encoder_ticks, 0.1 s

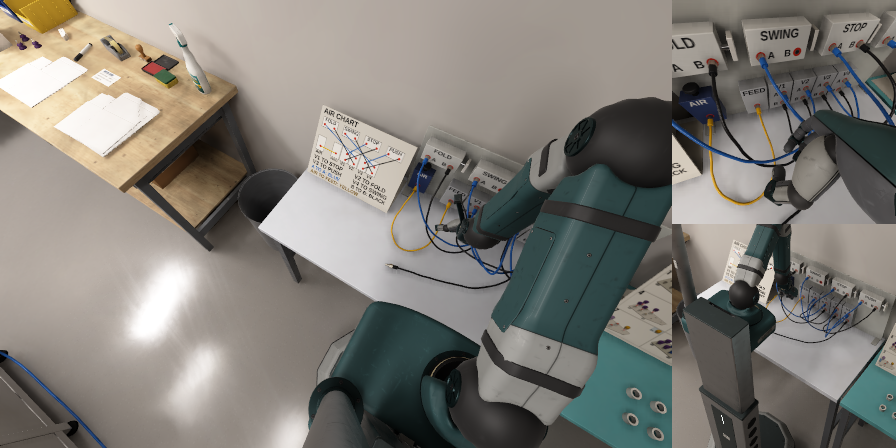R joints -10 44 130 -22 67, 487 112 1056, 6 57 -82, 67 -63 -40, 13, tips 17 27 106, 17 67 107, 7 44 74. Torso joints 915. Base. Camera -6 204 1846, 38 22 -90, 50 -86 0
1936,2554,3532,1797,2814,13,17,27,106,17,67,107,7,44,74,915,0,0,2048

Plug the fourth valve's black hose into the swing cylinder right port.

1910,2647,3562,1630,2666,13,18,27,106,17,67,107,7,44,73,915,0,0,2048
